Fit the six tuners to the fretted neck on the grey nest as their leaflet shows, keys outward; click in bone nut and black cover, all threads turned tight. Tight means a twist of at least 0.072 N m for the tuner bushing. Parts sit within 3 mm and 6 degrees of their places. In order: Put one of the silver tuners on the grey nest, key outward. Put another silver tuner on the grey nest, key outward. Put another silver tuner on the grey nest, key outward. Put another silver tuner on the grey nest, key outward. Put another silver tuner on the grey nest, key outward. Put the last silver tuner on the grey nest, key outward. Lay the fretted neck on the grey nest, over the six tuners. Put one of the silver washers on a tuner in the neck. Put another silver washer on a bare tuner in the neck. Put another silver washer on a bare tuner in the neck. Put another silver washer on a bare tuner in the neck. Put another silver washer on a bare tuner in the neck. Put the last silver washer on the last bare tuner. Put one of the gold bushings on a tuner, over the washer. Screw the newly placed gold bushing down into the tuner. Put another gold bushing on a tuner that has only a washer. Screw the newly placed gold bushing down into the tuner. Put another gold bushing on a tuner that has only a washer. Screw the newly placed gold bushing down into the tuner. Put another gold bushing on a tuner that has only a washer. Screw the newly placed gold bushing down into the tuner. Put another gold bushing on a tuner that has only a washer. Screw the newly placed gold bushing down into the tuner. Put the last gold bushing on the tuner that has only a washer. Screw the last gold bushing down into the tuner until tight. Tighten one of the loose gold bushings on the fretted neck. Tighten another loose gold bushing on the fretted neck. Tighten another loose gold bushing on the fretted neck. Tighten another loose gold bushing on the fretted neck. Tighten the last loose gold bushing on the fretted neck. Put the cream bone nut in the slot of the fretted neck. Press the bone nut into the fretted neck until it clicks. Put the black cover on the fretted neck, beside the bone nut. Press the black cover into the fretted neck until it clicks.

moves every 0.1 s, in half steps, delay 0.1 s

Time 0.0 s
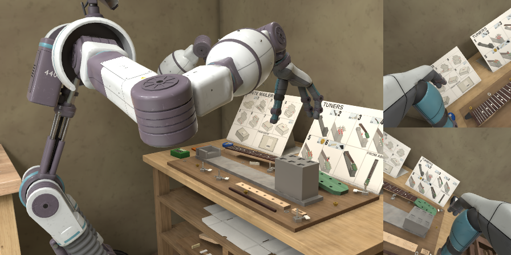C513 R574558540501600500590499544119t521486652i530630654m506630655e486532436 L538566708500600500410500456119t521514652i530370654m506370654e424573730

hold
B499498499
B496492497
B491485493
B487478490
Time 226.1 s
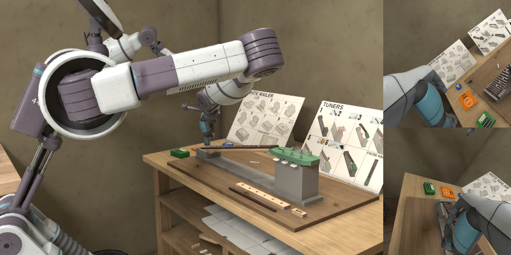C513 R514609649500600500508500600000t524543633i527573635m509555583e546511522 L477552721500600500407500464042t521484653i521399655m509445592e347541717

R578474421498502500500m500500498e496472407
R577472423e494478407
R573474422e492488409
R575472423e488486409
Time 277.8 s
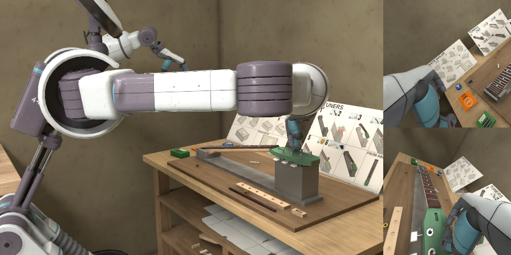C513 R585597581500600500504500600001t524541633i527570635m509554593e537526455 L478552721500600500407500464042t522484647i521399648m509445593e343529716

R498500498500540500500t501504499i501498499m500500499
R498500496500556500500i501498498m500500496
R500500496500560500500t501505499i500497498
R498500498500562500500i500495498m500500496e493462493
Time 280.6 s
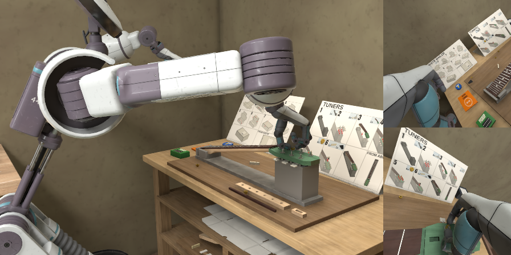C513 R584597580500600498599500515004t524540633i526576636m509554590e541516468 L478552720500600500407500464042t522484647i521399648m509445593e342529716

R504500500504412502500e472494437 Le500502500
R504500498504424502500i500500499m500500501
R504504498504430502500e485500468 Le498500500
R504504498506436501500
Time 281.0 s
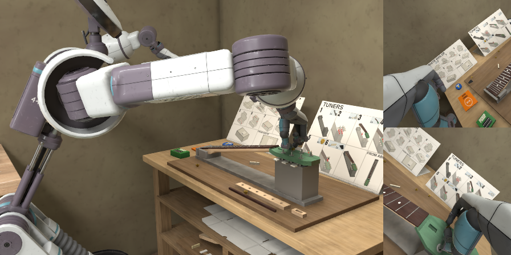C513 R584597580500600497573502569004t524541633i526576635m508554592e536515456 L477553721500600500407500464042t522484647i521399648m509445593e342529716

R506498501506440501500
R502500502504442502500m500500501
R502498504502440502500t500504500i500496500e508542505
R502500504502438502500e510572505
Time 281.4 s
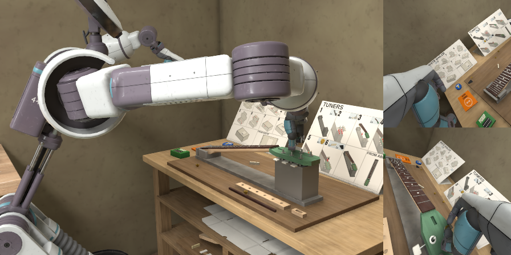C513 R585597580500600499536501593004t524541633i526576635m508554593e535518453 L478552721500600500407500464042t522484647i521399648m509445593e343529716

R502500504502440502500t500499500i500495500e511576511
R502502500502464502500t500499500i500495500
R502502502502492502500i501495500
R500500500500526502500i500499500
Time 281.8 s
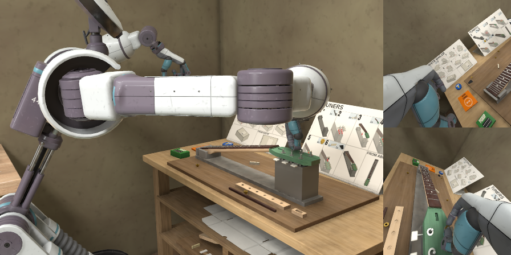C513 R585597581500600500504500600001t524541633i527570636m508554593e537530455 L478552721500600500407500464042t522484647i521399648m509445593e343529716

R498500496500552500500t500504499i500498499m500500499
R498500496500562498500t501505498i500498498m500500496
R500502496500562498500t501506498i501496498e491462487
R500502498500562500500i501495497m500500496e496460500
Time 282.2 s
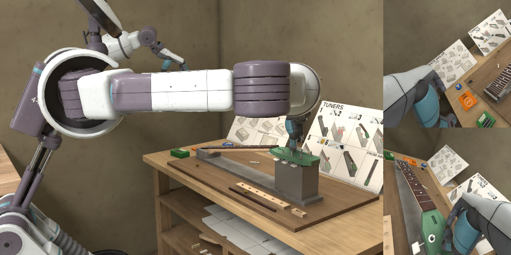C513 R585597580500600500538500592000t524542633i527570636m508554590e535526452 L478552721500600500407500464042t522484647i521399648m509445593e343529716

R498502498500562500500i501494497m500500496
R498502498498566498500t500506498i501493497m500500496e505482514
R496502498498568498500t501506498m500500496
R496502500500576498500
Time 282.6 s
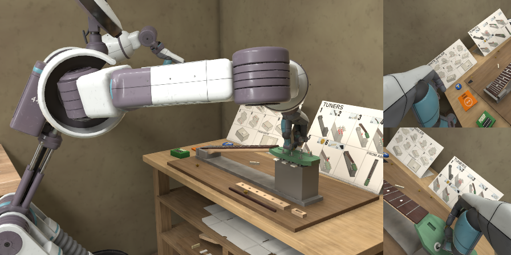C513 R585596580499600500576501565000t524542633i527571636m508554585e535520453 L478552721500600500407500464042t522484647i521399648m509445593e343529716

R496502498500586498500t501507497i502492495m500500496e523494554
R496504500498594498500
R494504501496598498500m500501497e534490591
R494502501496602498500
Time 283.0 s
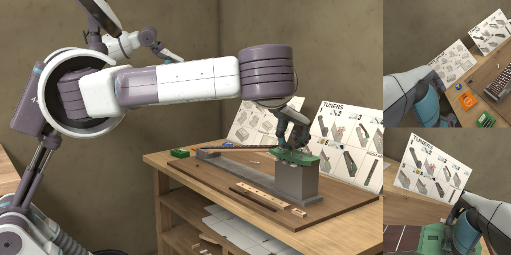C513 R584597579499600502600501506000t525543633i528571636m508555581e539519462 L478552721500600500407500464042t522484647i521399648m509445593e343529716

R494502503496602498500t500506498i501492496m500501498e532504611
R496502504496574500500t500503499i500496498m500500499
R496502502496534500500t500499500i500501500m500499501
R498502500496480500500
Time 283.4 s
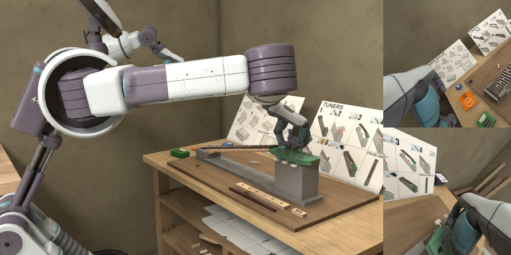C513 R584597579500600502586501449000t524543633i527571636m508555579e545520481 L478553721500600500407500464042t522484647i521399648m509445593e343529716

R500502500498430500500e484490438
R502500498498404502500t500498500i500501500
R502500498500398502500t500497500i500502500e469500403
R504498500502400500500t500498500i500502500
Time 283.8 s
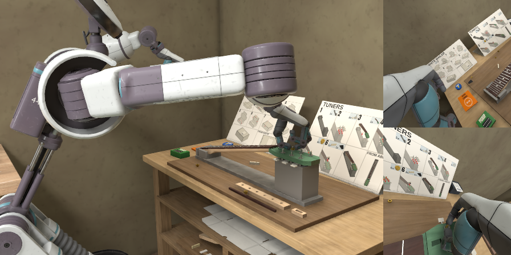C513 R584597579499600498600501496002t524541633i527573636m508555581e543519472 L478552721500600500407500464042t522484647i521399648m509445593e343529716

R502498500504404500500t501500500e467508419
R502500500504412502500t500501500i500502499m500500504e472492437
R504500500504422502500m500500505
R504504498504428502500e487496471
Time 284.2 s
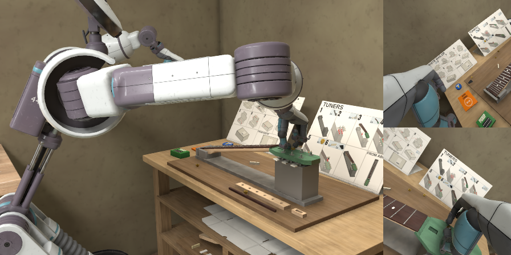C513 R584596580500600498581501559004t526541633i527576636m508554583e537518457 L477552721500600500407500464042t522484647i521399648m509445593e342529716

R504506498504432502500i499500500m500500504
R506498501504438500500m500500505
R504496502504440502500t500501500i500499500m500500507
R500498504504438502500t500505500i501495500
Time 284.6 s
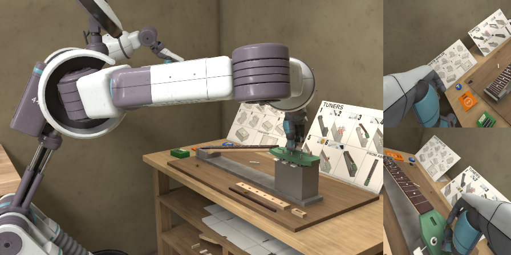C513 R585597580501600499544501590004t524541633i526576635m508554589e535519453 L478552721500600500407500464042t522484647i521399648m509445593e343529716

R500500504502436502500
R502502502502444502500t500499500i500495500
R502502504502468502500t500499500i500499500
R502502502500498502500t499503498i500498498m500500499
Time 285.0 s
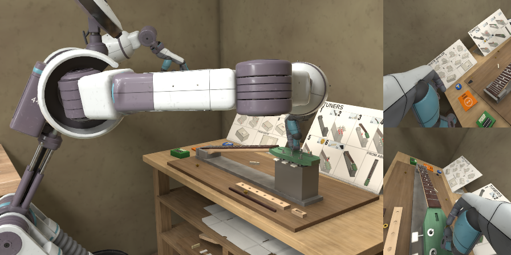C513 R585597581501600500504500600000t525542633i527571636m508554593e537526455 L478552721500600500407500464042t522484647i521399648m509445593e343529716

R500502500500530502500i501498498m500500496
R500500498500554500500t500504499
R500500498500562498500i500497499m500500496
R500502498500560498500t501504499m500500496e491464489
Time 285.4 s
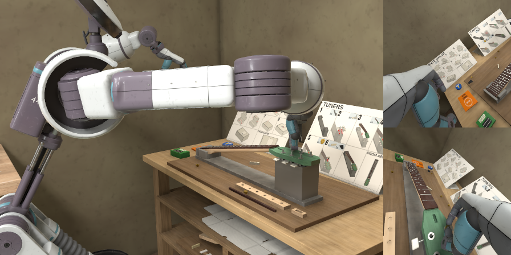C513 R585597580500600500529501596000t524542633i528572635m509554589e536524454 L478552721500600500407500464042t522484647i521399648m509445593e343529716

R498502498500558500500t501505498i500495498m500500496
R498502498500560500500t501506498m500500496
R498502498498564498500i501494497m500500496e505486511
R498502498498568498500
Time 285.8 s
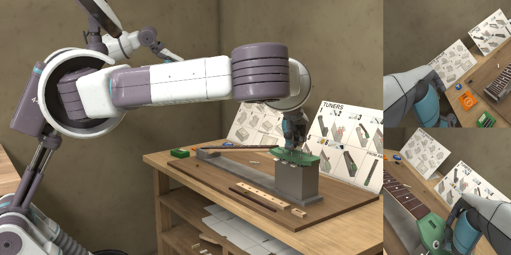C513 R585597580499600500568501574000t524543633i527572635m509555584e535518453 L478552721500600500407500464042t522484647i521399648m509445593e343529716

R498502498498576498500t501507497i501493497m500501497
R498502498498586498500e523494552
R496504500498592498500
R496504502496598498500t502507497m500500498e534490593
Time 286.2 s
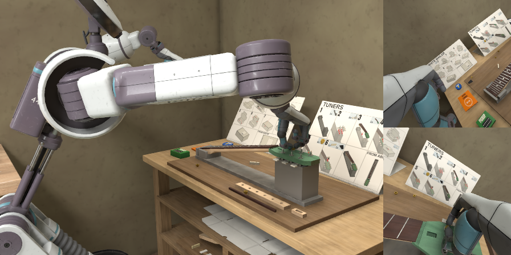C513 R584597579499600501597501524000t524543633i527572636m509556580e538517459 L478552721500600500407500464042t522484647i521399648m509445593e343529716

R496502500496602498500
R494502501496602498500t501506497i501494497e530498607
R494502501496574500500t501503499i501497499m500500501
R496502502494534501500t499500500i500500499
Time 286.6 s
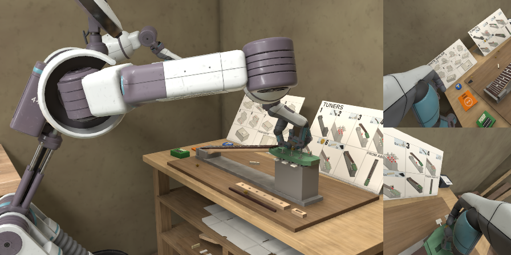C513 R584597580500600502589501454000t524543633i527572636m509555579e544516478 L478553721500600500407500464042t522484647i521399648m509445593e343529716

R498502500496510502500t500499500i500501500
R498502500t500498500
Ri499501500
Rt500497500i499503500
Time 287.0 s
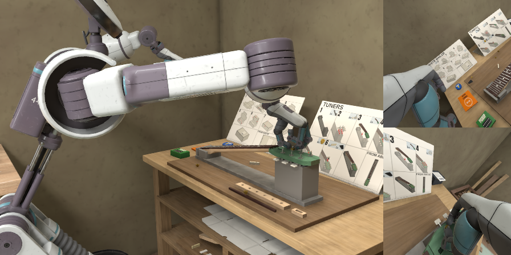C513 R583597579500600501585500447002t524542633i527573636m509556580e545517483 L478552721500600500407500464042t522484647i521399648m509445593e343529716

Rt500499500
hold
R500500498500490500500i500501500m500499505
R502500498500458500500m500500507e490492459
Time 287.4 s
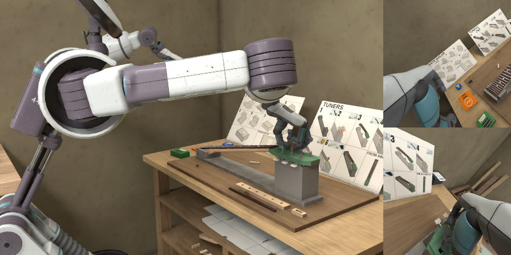C513 R583597580500600500585500447005t524541633i526576636m509555580e545517484 L478553721500600500407500464042t522484647i521399648m509445593e343529716

R502500498500430500500m500500507
R502498496500420500500m500500507e477498418
R502502496502418502500m500499506
R504500500504416502500m500500503e471504417
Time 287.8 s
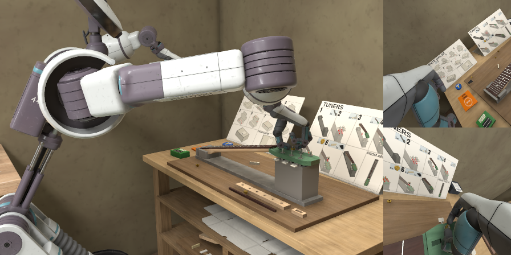C513 R584597579500600498600500494004t524541633i526576636m509555590e542516473 L478553721500600500407500464042t522484647i521399648m509445593e343529716

R504498500504416500500m500500502
R504498500504416500500
R504502500504418502500t500502500i500497500e479506446
R506502499504426502500t499505500i500495500e483488466 Le502502500
